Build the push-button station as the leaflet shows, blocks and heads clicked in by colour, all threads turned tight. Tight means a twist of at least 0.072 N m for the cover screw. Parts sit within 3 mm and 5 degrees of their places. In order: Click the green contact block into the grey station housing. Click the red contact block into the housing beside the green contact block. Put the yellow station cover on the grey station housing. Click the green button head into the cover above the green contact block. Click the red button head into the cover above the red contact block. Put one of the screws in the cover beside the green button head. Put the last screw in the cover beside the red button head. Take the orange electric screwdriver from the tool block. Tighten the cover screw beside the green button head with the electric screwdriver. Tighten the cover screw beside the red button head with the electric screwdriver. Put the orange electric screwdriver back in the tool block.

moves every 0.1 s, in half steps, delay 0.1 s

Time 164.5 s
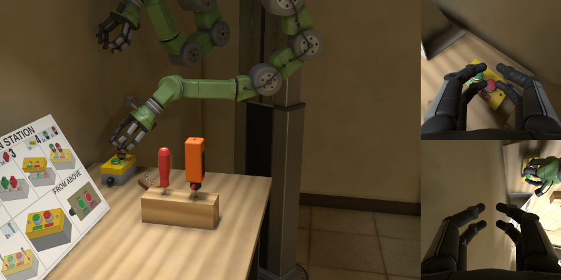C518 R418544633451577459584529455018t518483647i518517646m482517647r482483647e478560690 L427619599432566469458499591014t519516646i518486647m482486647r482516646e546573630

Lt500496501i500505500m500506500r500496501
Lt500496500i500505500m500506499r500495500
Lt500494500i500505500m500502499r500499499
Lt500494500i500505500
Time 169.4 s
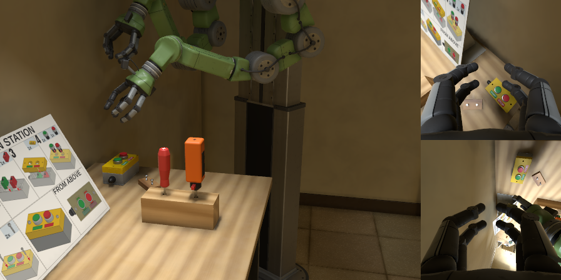C518 R426552619459579454591534477018t518483647i518517646m482517647r482483647e479563688 L431586581438569463448498585046t519531646i518469647m482469646r482531647e541561626

R555566430503464505500 L547424420500486492500
R553572431503464507500 L557428422500488492500
R551576431505466507500e511526496 L563434423498490491500
R547578432507468506500 L567438424496490491500
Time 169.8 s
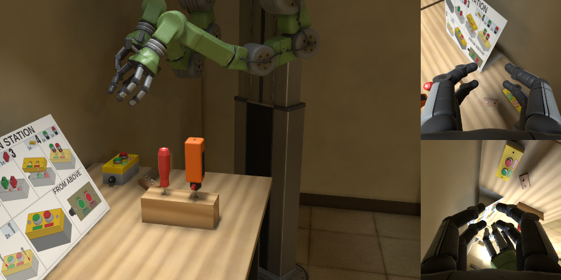C518 R438567602470580448592538505018t518483647i518517646m482517647r482483647e481571685 L441569562445573458440501580048t519532647i518468647m482468646r482532647e538554621

R544580434509470504500 L574444428496490491500
R544582436514472503500 L580448431496490489500
R544582438518472502500 L589450437494492489500
R541584439523474499500 L597458446493494486500
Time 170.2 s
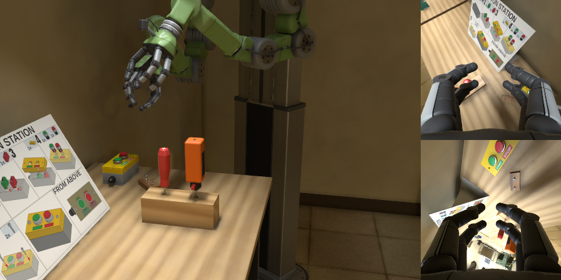C518 R448585587479584449587540529018t518483647i518517646m482517647r482483647e482574681 L457557545454575452435507575048t519532647i518468647m482468646r482532647e538549616

R541588439531476496500 L607466459493494486500
R539588441538476494500 L606474469493496486500
R536590442543476490500 L588482477495498487500
R534588446543478490500 L562488484496498491500
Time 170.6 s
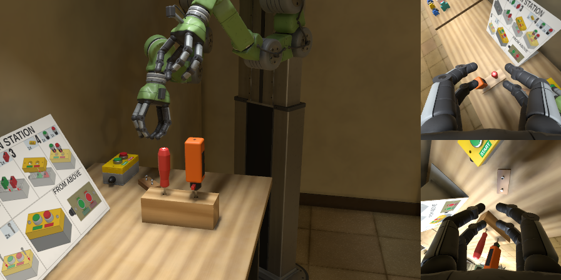C518 R457605574490594467580527554018t518483647i518517646m482517647r482483647e481570665 L480549535462576447433518572048t519532647i518468647m482468646r482532647e542550614

R525570456537482491500 L532494492
R519550469528486494500 L510498500500498498500
R512532482517492497500
R508518491509496498500
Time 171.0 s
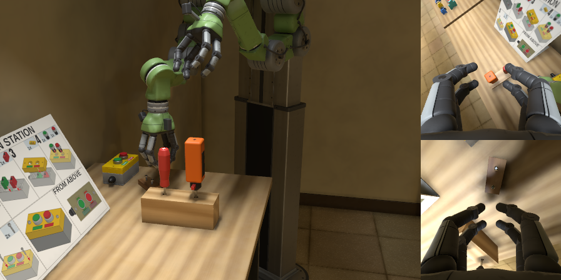C518 R463622564499600495572504569018t518483647i518517646m482517647r482483647e478558643 L488548532466577445433521571048t519532647i518468647m482468646r482532647e544550613

R504508499504496499500
R502502500
R500500502500500500500
hold
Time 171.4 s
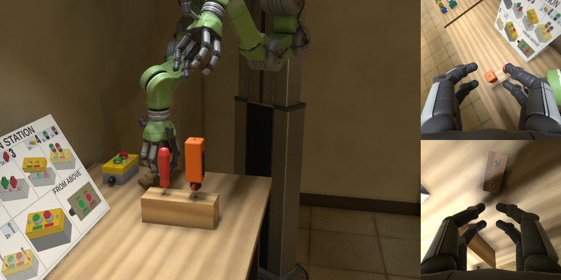C518 R465625562500600500570500571018t518483647i518517646m482517647r482483647e478554638 L488548532466577445433521571048t519532647i518468647m482468646r482532647e544550613

hold
hold
hold
R501498504
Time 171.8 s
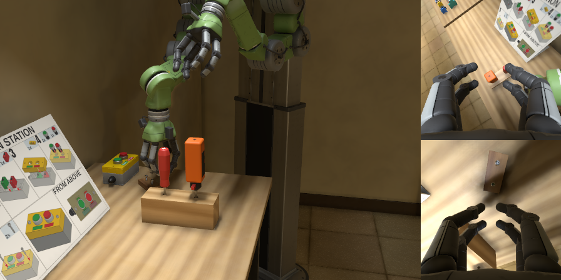C518 R464625562500600500570500571018t518483647i518517646m482517647r482483647e478554638 L488548532466577445433521571048t519532647i518468647m482468646r482532647e544550613

R501498506 L501498506
R498498508 L498498508
L499498506
hold
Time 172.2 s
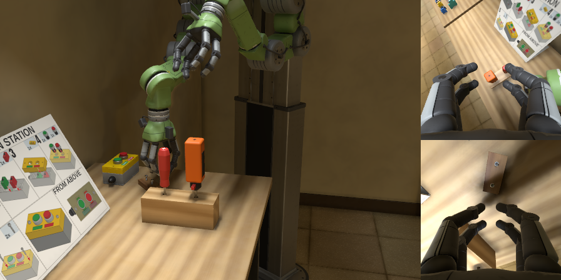C518 R464625563500600500571500571018t518483647i518517646m482517647r482483647e478554639 L488548533466577445433521571048t519532647i518468647m482468646r482532647e544550614

hold
R493510515
R485522525
R479532532500500498500
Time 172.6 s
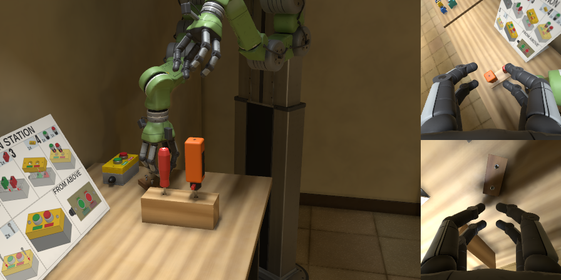C518 R463627564500600500570500571018t518483647i518517646m482517647r482483647e478555640 L488548532466577445433521571048t519532647i518468647m482468646r482532647e544550613

R479538532
R485536521
R496530509
R500518502
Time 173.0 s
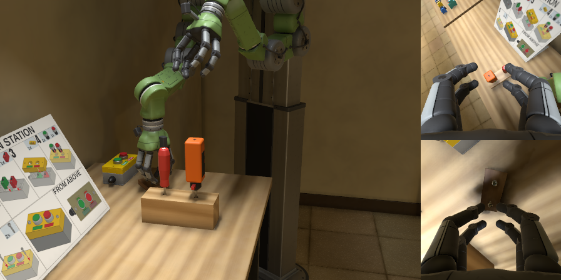C518 R460634569501600500570499571018t518483647i518517646m482517647r482483647e476560644 L488548533466577445433521571048t519532647i518468647m482468646r482532647e544550613

R500510502
R500502502
hold
hold
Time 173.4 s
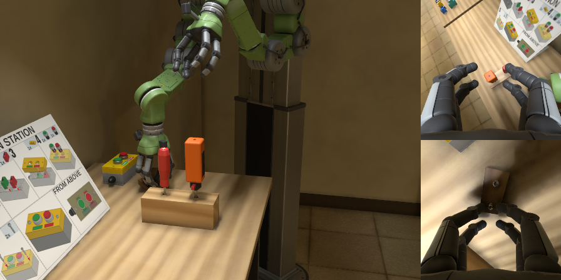C518 R460637569501600500570499571018t518483647i518517646m482517647r482483647e476560643 L488548532466577445433521571048t519532647i518468647m482468646r482532647e544550613

Rt500505500i500495500m500495500r500505500
hold
Rt500505500m500495500r500506500
Rt500505500i500495500m500495500r500506500
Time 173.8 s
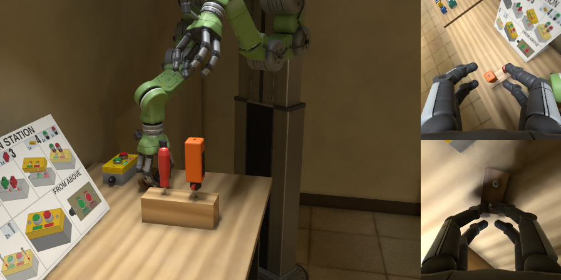C518 R460637569501600500570499571011t518487647i518513646m482513647r482487647e476560643 L488548532466577445433521571048t519532647i518468647m482468646r482532647e544550613

Rt500505500i500495500m500495500r500506500
Rt500506500i500495500m500495500r500506500
Rt500500499i500500499m500494500r500505500
Rt500504498i500495497m500497498r500503498
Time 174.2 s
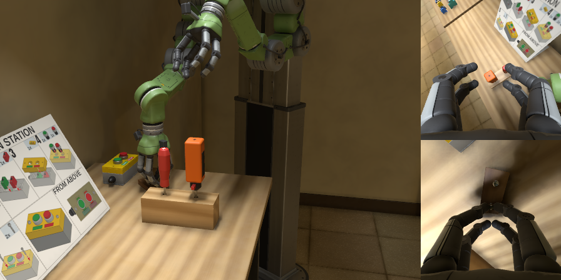C518 R460637569501600500570499571006t518490648i518512648m482508647r482493647e476560643 L488548532466577445433521571048t519532647i518468647m482468646r482532647e544550613

Ri500493497m500496498r500504498
Rt500505498
Rr500504498
hold
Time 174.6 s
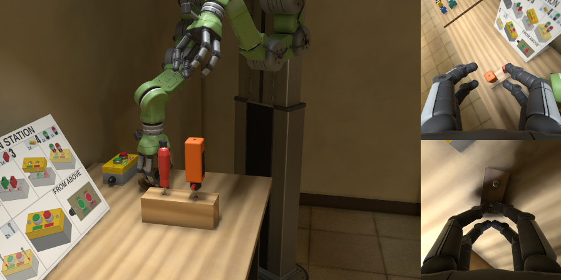C518 R460637569501600500570499571005t518490647i518511647m482507646r482494647e476560643 L488548532466577445433521571048t519532647i518468647m482468646r482532647e544550613

hold
R502484502
R499466504
R486448509500506502500
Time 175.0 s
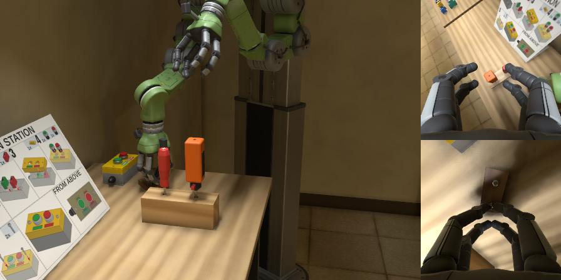C518 R460634569501600500570499571005t518491647i518512647m482507646r482494646e476560644 L488548532466577445433521571048t519532647i518468647m482468646r482532647e544550613

R470440514500516502500
R444452523500528500500
R420468532500540498500
R409478536500544500500
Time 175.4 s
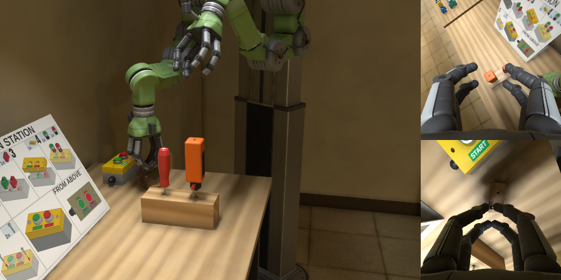C518 R451624573500600500581500559005t518491647i518512647m482507646r482494646e474560647 L488548532466577445433521571048t519532647i518468647m482468646r482532647e544550613

R412478533500542500500
R429484528502534500500
R448486522502526500500
R468490516500518500500
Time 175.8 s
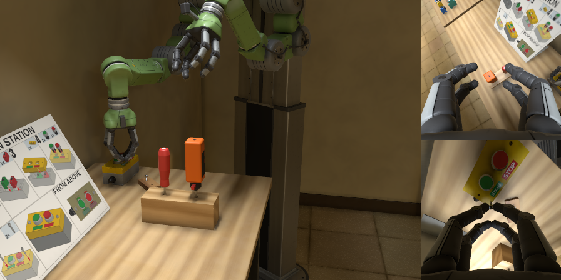C518 R433620579500600500594500533005t518491647i518512647m482507646r482494646e466559649 L488548533466577445433521571048t519532647i518468647m482468646r482532647e544550613

R480494510500512502500
R489496506
R495496503500502500500
hold
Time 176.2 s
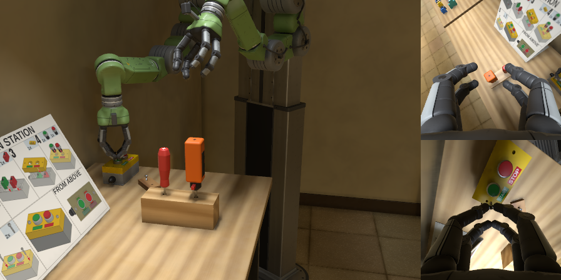C518 R429619580500600500597500526005t518491647i518512647m482507646r482494646e463559650 L488548533466577445433521571048t519532647i518468647m482468646r482532647e544550614

hold
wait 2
R498502502
R492504498500500498500
R491508496501500496500
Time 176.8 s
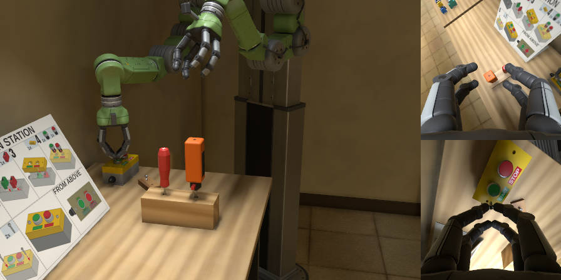C518 R428619580500600500597500525005t518491647i518512647m482507646r482494646e463558650 L488548533466577445433521571048t519532647i518468647m482468646r482532647e544550614

R491508496499500496500
R494508499
R498504502
R500502502
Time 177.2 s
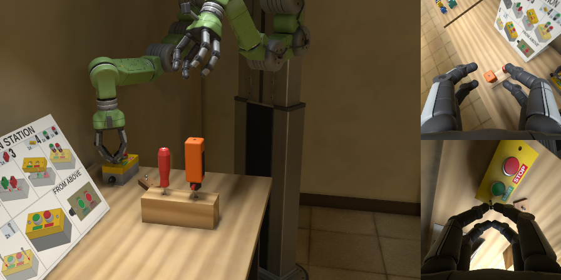C518 R427621579503600500597497525005t518491647i518512647m482507646r482494646e461557648 L488548532466577445433521571048t519532647i518468647m482468646r482532647e544550613

hold
hold
R502500502
hold
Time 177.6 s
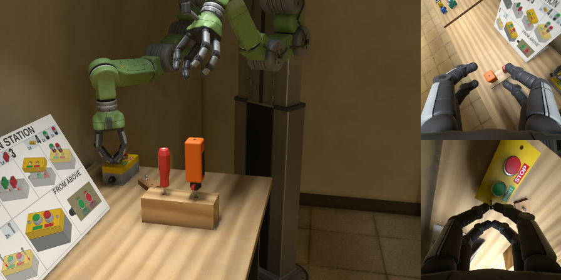C518 R426622579503600500597497525005t518491647i518512647m482507646r482494646e461557648 L488548533466577445433521571048t519532647i518468647m482468646r482532647e544550614

hold
hold
R499502504
R499506504
R502510502
